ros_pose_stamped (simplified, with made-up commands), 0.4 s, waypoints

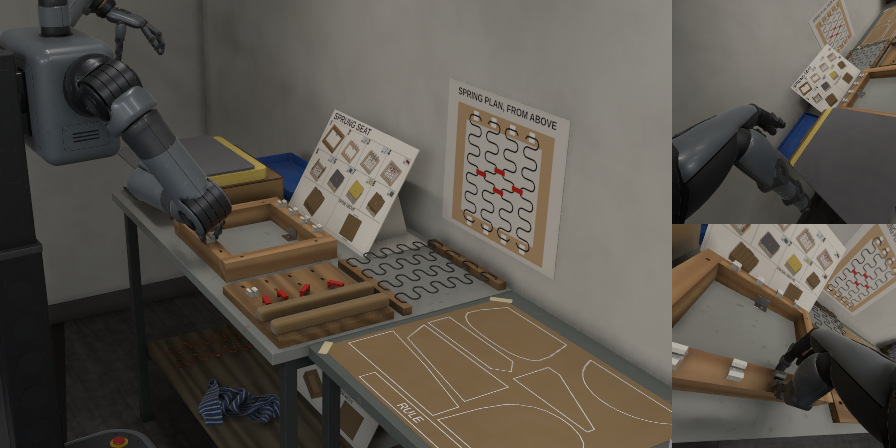R 366 -38 48, 2 -2 -100, 90 -44 3, 6, tips 13 31 123, 25 61 125, 6 45 63, -13 42 57. L 430 489 392, 16 -7 -98, -86 49 -18, 96, tips 17 13 122, 29 -106 123, 6 -107 125, -18 -107 121. Base. Camera -582 -1996 960, 52 77 -38, 83 -56 1
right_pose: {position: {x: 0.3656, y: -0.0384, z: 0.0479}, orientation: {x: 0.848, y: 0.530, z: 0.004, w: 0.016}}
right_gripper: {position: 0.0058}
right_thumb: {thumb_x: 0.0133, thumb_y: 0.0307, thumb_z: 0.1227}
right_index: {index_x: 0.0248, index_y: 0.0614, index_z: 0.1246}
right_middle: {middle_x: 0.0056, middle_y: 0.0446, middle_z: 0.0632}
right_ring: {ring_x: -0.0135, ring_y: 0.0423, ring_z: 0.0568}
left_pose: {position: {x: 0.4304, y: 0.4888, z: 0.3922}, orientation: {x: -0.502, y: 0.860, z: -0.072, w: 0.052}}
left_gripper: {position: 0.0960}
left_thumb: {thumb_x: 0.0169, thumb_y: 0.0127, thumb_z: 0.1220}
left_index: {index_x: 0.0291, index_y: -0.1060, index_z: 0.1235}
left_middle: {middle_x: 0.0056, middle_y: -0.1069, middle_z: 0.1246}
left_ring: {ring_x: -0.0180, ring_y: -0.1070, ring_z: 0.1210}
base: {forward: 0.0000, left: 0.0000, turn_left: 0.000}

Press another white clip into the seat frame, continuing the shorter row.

right_pose: {position: {x: 0.3647, y: -0.0472, z: 0.0721}, orientation: {x: 0.846, y: 0.533, z: 0.002, w: 0.017}}
right_gripper: {position: 0.0095}
right_thumb: {thumb_x: 0.0131, thumb_y: 0.0286, thumb_z: 0.1228}
right_index: {index_x: 0.0250, index_y: 0.0640, index_z: 0.1248}
right_middle: {middle_x: 0.0056, middle_y: 0.0447, middle_z: 0.0640}
right_ring: {ring_x: -0.0134, ring_y: 0.0423, ring_z: 0.0567}
left_pose: {position: {x: 0.4314, y: 0.4889, z: 0.3922}, orientation: {x: -0.507, y: 0.857, z: -0.070, w: 0.050}}
left_thumb: {thumb_x: 0.0168, thumb_y: 0.0126, thumb_z: 0.1220}
base: {forward: 0.0000, left: 0.0000, turn_left: 0.001}
